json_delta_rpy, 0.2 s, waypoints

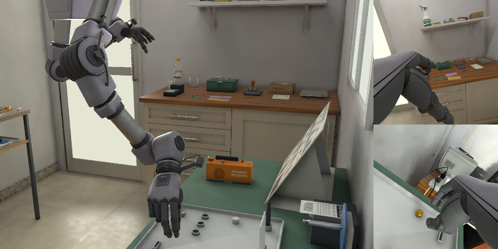R -34 -591 66, -6 -27 -96, -70 -68 23, 30, tips 15 25 124, 22 69 125, 5 69 125, -11 40 66, -27 38 59. L 438 334 452, 62 -12 -77, -64 -65 -41, 96, tips 15 13 123, 26 -106 124, 5 -107 125, -16 -106 122, -40 -102 103. Base. Camera -487 -1280 550, 56 79 -26, 81 -58 -1

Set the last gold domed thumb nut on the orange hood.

{"right": {"position": {"x": 2.3, "y": -20.0, "z": -13.6}, "rotation": {"roll": 11.1, "pitch": -1.7, "yaw": -0.2}, "grip": 0.30, "thumb": {"thumb_x": -0.1, "thumb_y": -0.2, "thumb_z": 0.0}, "index": {"index_x": -0.4, "index_y": -0.3, "index_z": 0.1}, "middle": {"middle_x": 0.0, "middle_y": -0.3, "middle_z": 0.0}, "ring": {"ring_x": -0.1, "ring_y": 0.0, "ring_z": 0.1}, "little": {"little_x": -0.3, "little_y": -0.1, "little_z": 0.1}}, "left": {"position": {"x": 0.2, "y": -1.1, "z": -0.2}, "rotation": {"roll": -0.1, "pitch": 0.0, "yaw": 0.0}, "thumb": {"thumb_x": -0.7, "thumb_y": 0.0, "thumb_z": 0.2}, "index": {"index_x": 0.0, "index_y": 0.7, "index_z": -0.1}}, "base": {"forward": -0.2, "left": -0.2, "turn_left": 0.0}}
